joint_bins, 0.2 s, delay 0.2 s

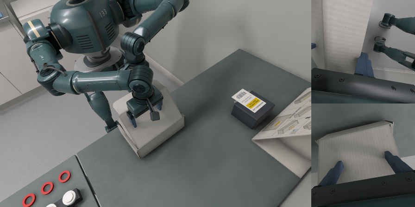R joints 91 6 -83 50 -87 102 44, 556 -43 159, -14 1 -99, 2 -100 -1, 105. L joints 107 16 -100 90 -68 86 -18, 429 14 180, -10 -1 -99, -99 0 10, 0. Torso joints 329. Base. Camera 930 -199 701, -56 30 -77, 59 80 -11

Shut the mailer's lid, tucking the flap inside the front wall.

128 129 128 131 128 128 130 245 128 129 118 144 99 111 146 0 128 128 128 128
